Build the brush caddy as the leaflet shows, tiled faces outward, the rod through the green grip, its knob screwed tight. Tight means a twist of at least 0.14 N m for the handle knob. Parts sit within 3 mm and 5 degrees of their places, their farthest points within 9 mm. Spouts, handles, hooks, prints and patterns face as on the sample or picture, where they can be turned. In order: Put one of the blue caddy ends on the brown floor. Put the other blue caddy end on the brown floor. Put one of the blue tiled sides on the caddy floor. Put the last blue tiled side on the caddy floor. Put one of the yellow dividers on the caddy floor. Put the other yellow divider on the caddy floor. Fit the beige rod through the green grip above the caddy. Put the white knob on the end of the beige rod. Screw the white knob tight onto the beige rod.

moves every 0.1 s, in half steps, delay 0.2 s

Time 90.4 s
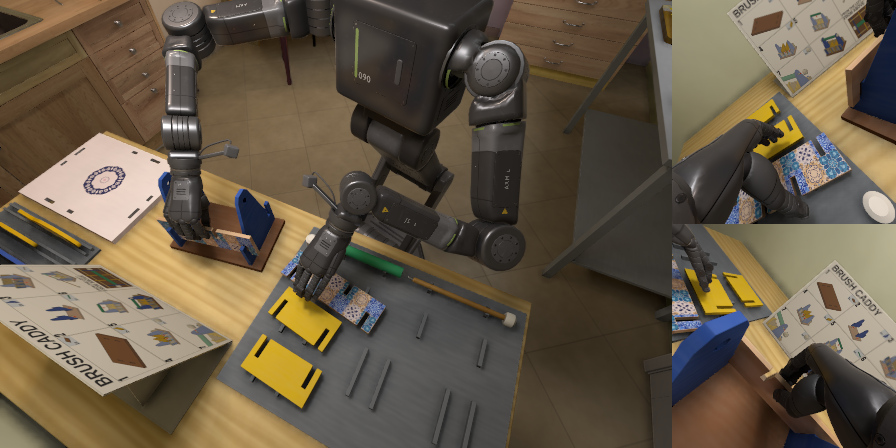C556 R425650348500600494495494400002t516537624i521556626m505553625r487549621l472551609e413587450 L489659327491599504558502581096t515511623i521395624m504395626r487394622l472396603e582638332

hold
R503494503500500503500
R504492501503500506500
R506490500503500508500
R506486500501500507500
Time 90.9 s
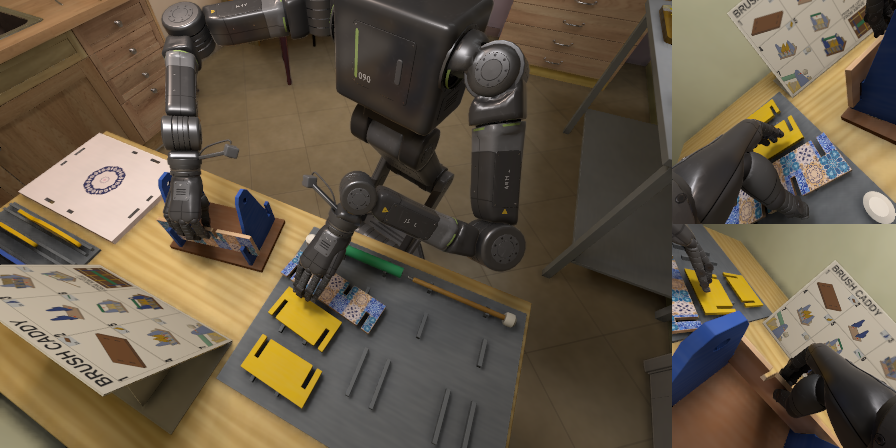C556 R425650348499600494495494400002t516537624i521556626m505553625r487549621l472551609e413587450 L489659327491599504558502581096t515511623i521395624m504395626r487394622l472396603e582638332

R506484500501500507500
R506486500501500507500
hold
hold
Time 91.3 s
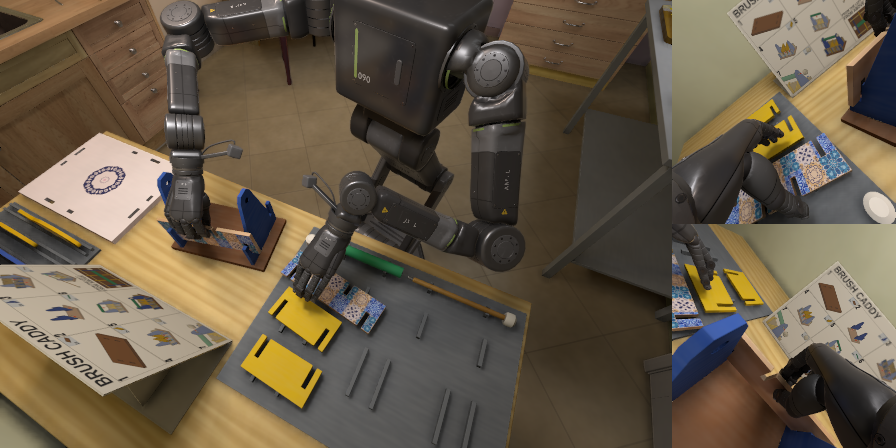C556 R425649348495600496495496400003t516537624i521556626m505553625r487550622l472551609e413585449 L489659327491599504558502581096t515511623i521395624m504395626r487394622l472396603e582638332

hold
hold
hold
R501492501
hold
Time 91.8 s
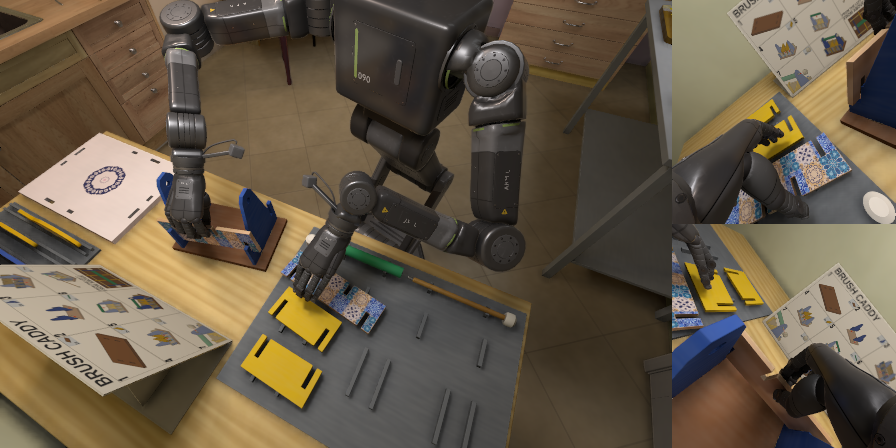C556 R426649348494600497495496400003t516537624i521555626m505553625r487550622l472551609e413585449 L489659327491599504558502581096t515511623i521395624m504395626r487394622l472396603e582638332

hold
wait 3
R501496501
R501502501
R503506503r502492495
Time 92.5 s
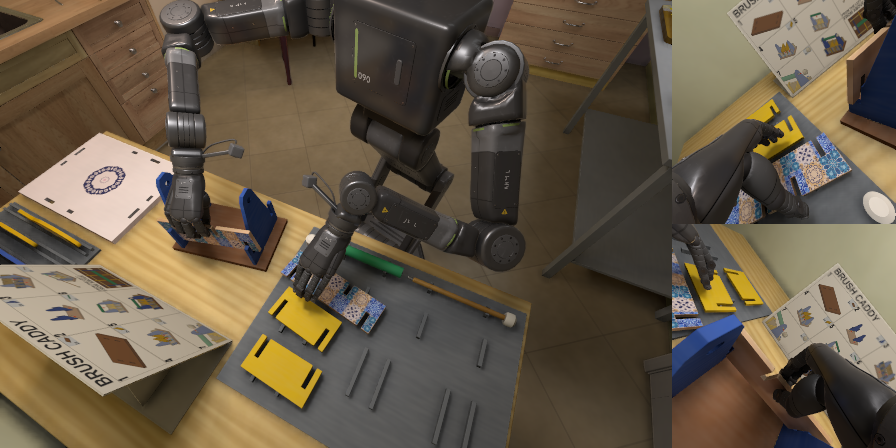C556 R426648348494600497495496400003t516537624i521555626m505553625r487550622l472551609e413585449 L489659327491599504558502581096t515511623i521395624m504395626r487394622l472396603e582638332

R503510503
R501510501
R499510501
R500510503m500491495r501494497
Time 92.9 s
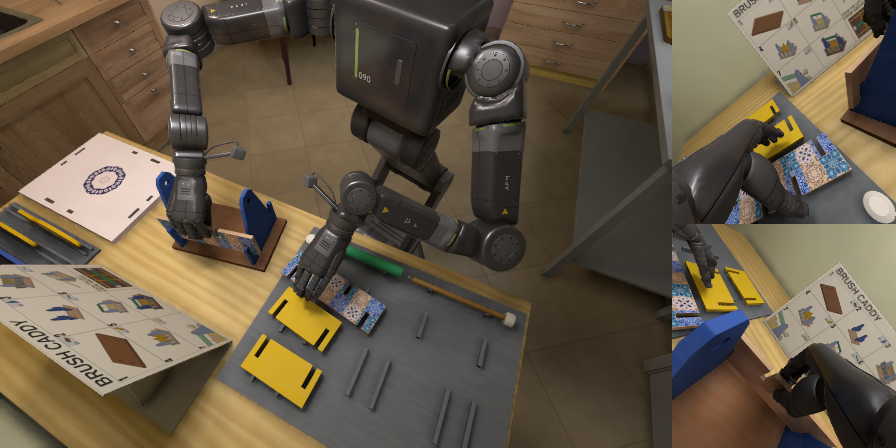C556 R426650348493600496495496400003t516537624i521555626m505553625r487549620l472551609e413586449 L490659327490599504558502581096t515511623i521395624m504395626r487394622l472396603e582638332

R500512503
R500510503
R500510503
R501510501
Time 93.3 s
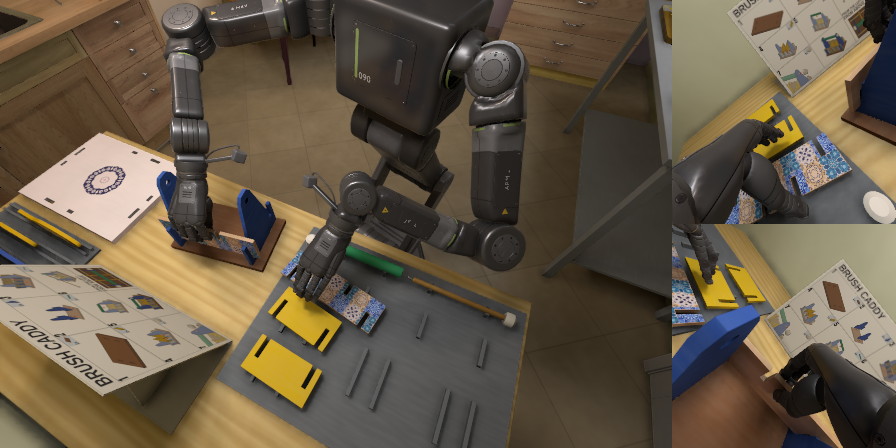C556 R426652348493600497495496400003t516537624i521556626m504553625r487549620l472551609e414587448 L489659327491599504558502581096t515511623i521395624m504395626r487394622l472396603e582638332

R501510501
R501510501
R501510501
R500510503
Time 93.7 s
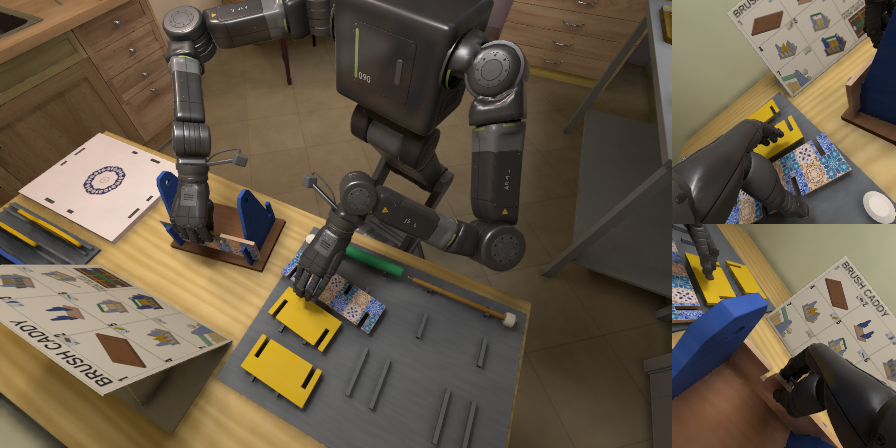C556 R426654348493600497495496400002t516537624i521556626m504553625r487549620l472551609e414588448 L489659327490599504558502581096t515511623i521395624m504395626r487394622l472396603e582638332

R500510503
R500510503
R501510501
R501510501
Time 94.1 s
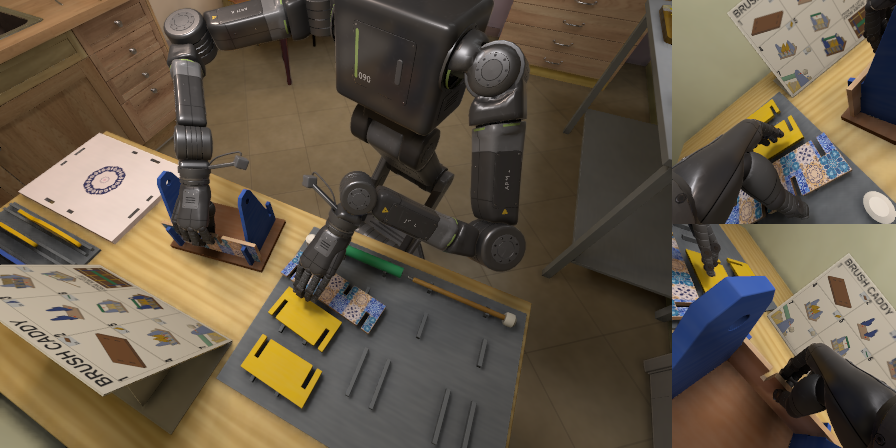C556 R426657348493600497495496400002t516537624i521556626m504553625r487549620l472551609e414589448 L489659327490599504558502581096t515511623i521395624m504395626r487394622l472396603e582638332

R500510503
R500512503
R500516503
R500518503
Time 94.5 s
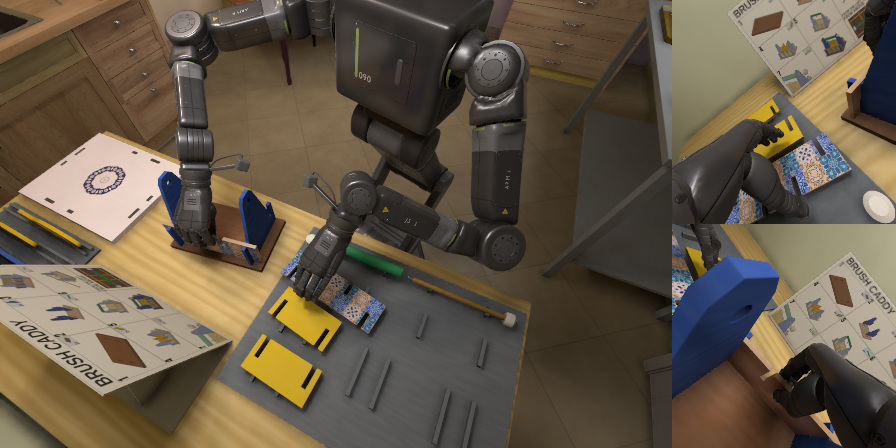C556 R426658348493600496495496400002t516537624i521555626m504552625r487549620l472551609e414590448 L490659327490599504558502581096t515511623i521395624m504395626r487394622l472396603e582638332

Rm501491495r502496498
R499500501
hold
R500500500500500500500
hold
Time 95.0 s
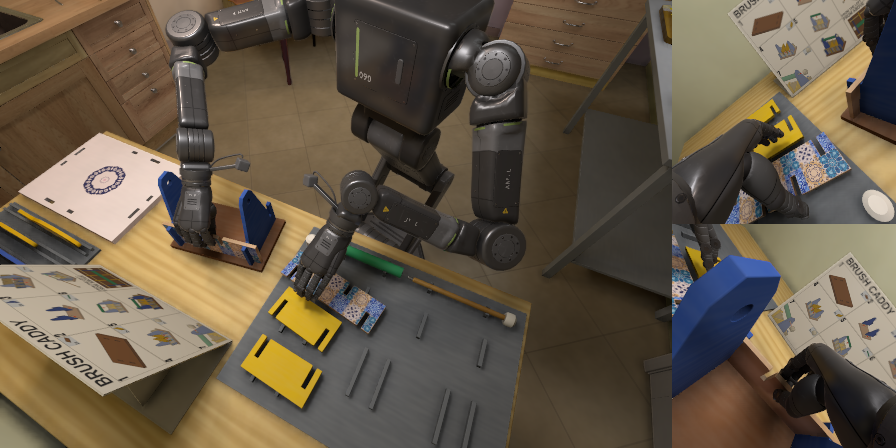C556 R426658348493600497495496400002t516537624i521556626m504553625r488549620l472551609e414590448 L490659327490599504558502581096t515511623i521395624m504395626r487394622l472396603e582638332

hold
hold
R501500504t499522491i499485493m500495497r500498499 L501504501t500491502i500505501m500504500r500505500l500503502
Rt500502500i500499500m500499500r500499500 L503512503i500510501m500510500r500510500
Rt500499500i500501500m500501500r500501500l500501500 L503516503t500485502i500505501m500502500r500505500l500504502
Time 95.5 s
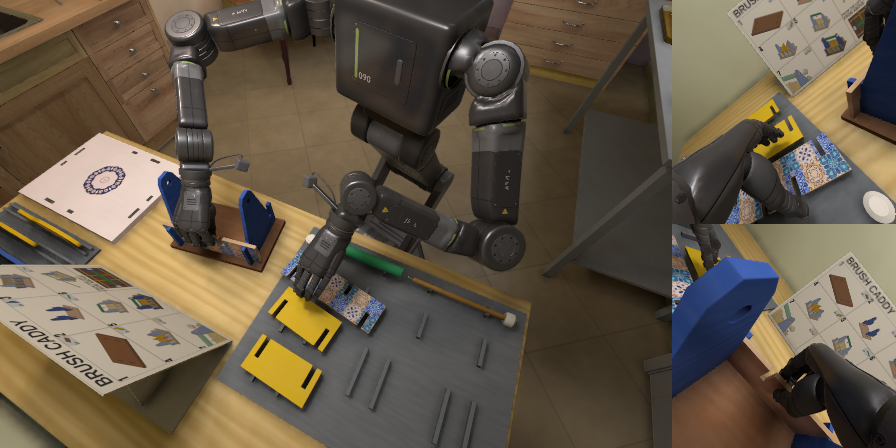C556 R426658348493600497495496400002t516537624i521556626m504553625r488549620l472551609e414590448 L489659327490599504558502581096t515511623i521395624m504395626r487394622l472396603e582638332

R501498501t500499500i500501500m500501500r500502500l500502500 L503514503t500498500m500500499l500501500
R501482501t500499499i500502499m500502499r500502500l500503500 L501512504t500500499i500502500m500503500r500502500l500502501
R501458501t500498500i500502500m500503500r500503500l500503500 L501514504t500490501i500508501l500503502
R501432501t499493500i500507500m500509500r500512501l500511500 L503514503t499501499i500500499m500502500r500501500
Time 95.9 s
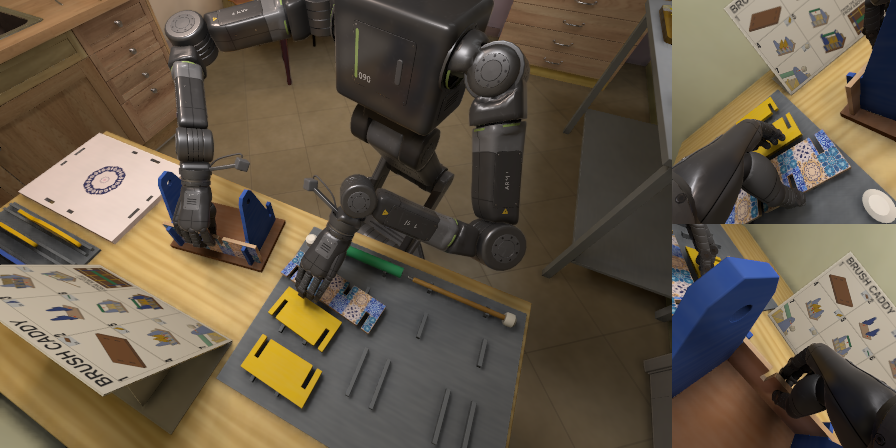C556 R426658348493600497495496400007t516534624i521558626m504554625r488551620l472552609e414590448 L490662327491599504558502581083t515498625i521402626m504400625r487401622l472401605e583639333

R504418501t499488500i500512500m500514501r500517501l500516500 L503512503t500503500i500499500m500501500r500501500
R503420500t499489500i500512499m500514500l500514501 L501506501i500498499m500501500
R501430501r500511500l500511500e499462501
R500446500m500504500l500507500
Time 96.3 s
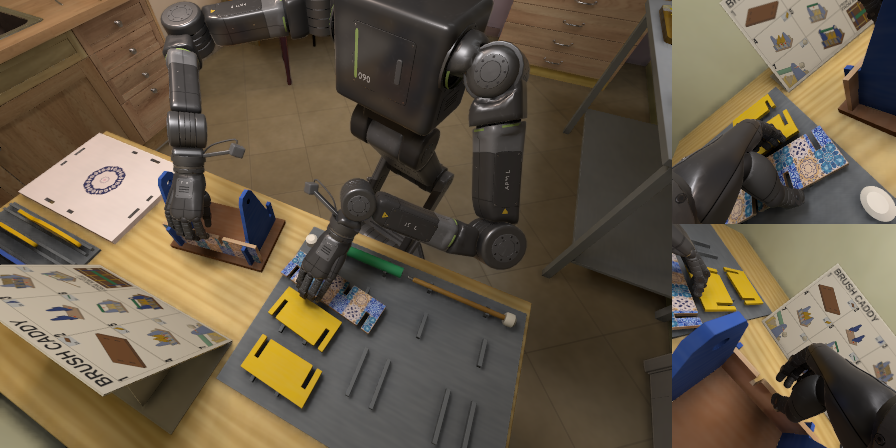C556 R426646348493600496495496400021t515528624i521565626m504563625r488562621l472563609e413585450 L490665328491599504558502581080t515499625i521405626m504403625r487403622l472404607e584640334

R501460501
R501478501
hold
hold
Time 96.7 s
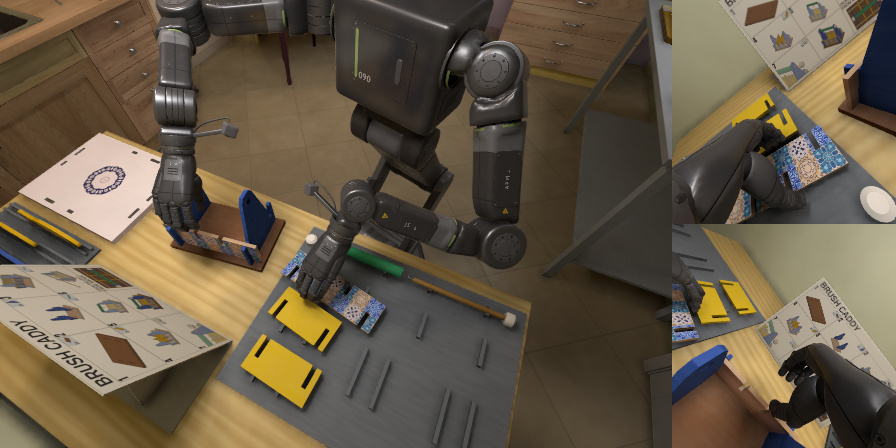C556 R426634348493600497495496400036t515521624i521573625m504572625r488573621l472575609e413579450 L490666328491599504558502581082t515502625i521405625m504404626r487404622l472405607e584640335

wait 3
R503500503
hold
R501500501
hold
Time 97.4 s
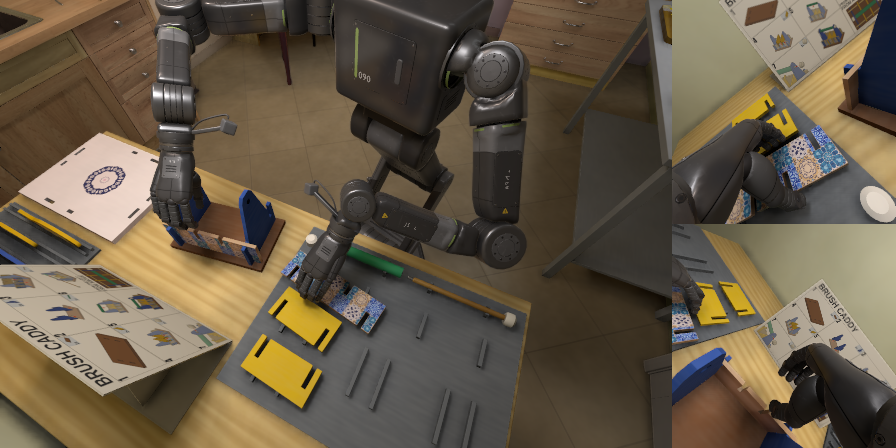C556 R426633348493600497495496400037t515521624i521573625m504572625r488573621l472575609e413579450 L490666328490599504558502581082t515502625i521405625m504404626r487404622l472405607e584640335

hold
L501506501
L501514501
L503516503
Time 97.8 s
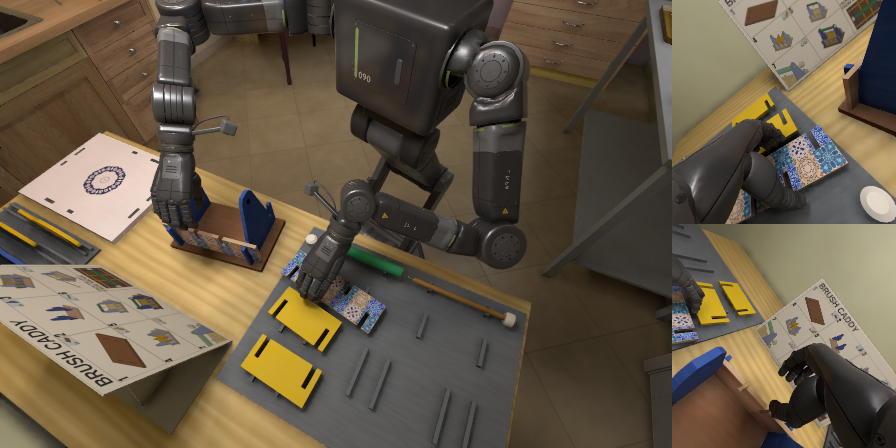C556 R426634348493600497495496400037t515521624i521573625m504572625r488573621l472575609e413579450 L490666327490599504558502581082t515502625i521405625m504404626r487404622l472405607e584640335

L503514503
L501508501
hold
hold
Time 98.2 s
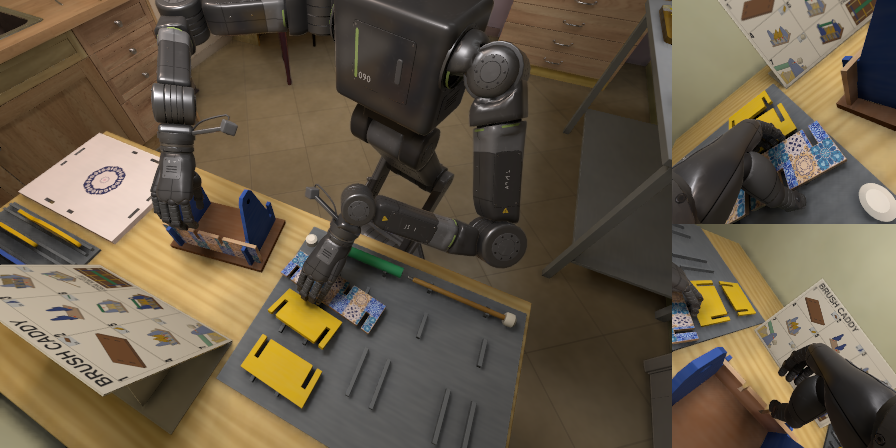C556 R426634348493600497495496400037t515521624i521573625m504572625r488573621l472575609e413579450 L490669328491599504558502581082t515502625i521405625m504405626r487404622l472405607e585641336

Lt500499500i500503500m500502500r500503500l500503501
Lt500497500i500506500m500505500r500505500l500505502
Lr500505500l500505502
Lt500497500i500506500m500505500r500505500l500505501
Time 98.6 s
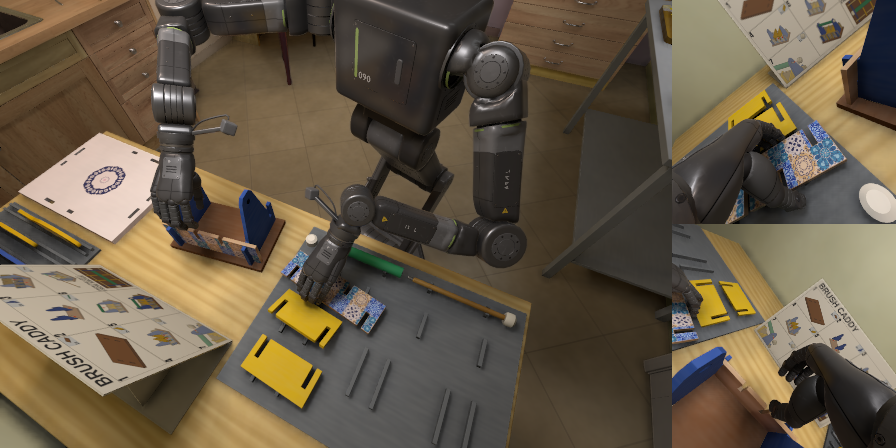C556 R425634348493600497495496400037t515521624i521573625m504572625r488573621l472575609e413579450 L490670328491599504558502581080t515501625i521407625m504406626r487406622l473408608e585641336

Lt500497500i500506500m500505500r500505500
Lt500502500i500501500m500505500r500505500l500503500
Lt500493500i500504500m500501499r500506500
L503498500t501473499i500512500m500504499r500502500
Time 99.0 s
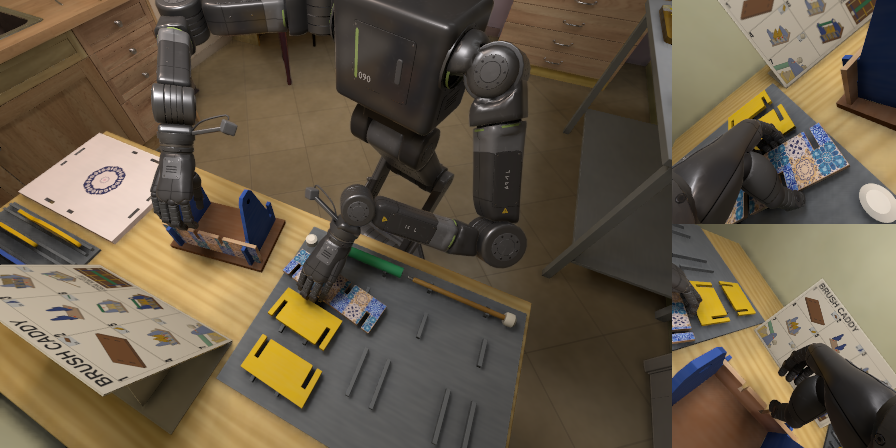C556 R426634348493600497495496400037t515521624i521573625m504572625r488573621l472575609e413579450 L490670328491599504558502581073t515500625i521412625m504412626r487412622l473414610e585641336

Lt502455494i499521498m500509499r500504500
Lt502452491i499525497m500512498r500505500
L501498501t502452490i499528496m500514498l500501500
Lr501506500l500502500
